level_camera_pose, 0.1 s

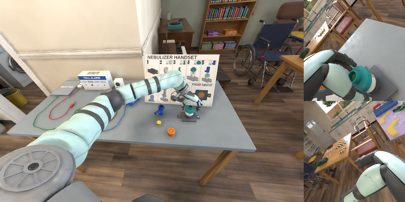R 497 124 3, 23 23 95, 92 28 -29, 81, tips 13 -10 103, 18 89 104, 3 90 105. L 176 463 426, -1 100 0, -99 -1 13, 63, tips 13 -1 105, 18 -77 106, 3 -76 106. Base. Head 30 36. Camera 534, -4 68 73, 100 6 0
R624531251523523595592528471081t500500500i500500500m500500500 L544616356499600500401499513063t500500500i500500500m500500500 B500500500 E500500

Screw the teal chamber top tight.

R624531251523523595592527471081 L544616356500600500403500474063t500499500
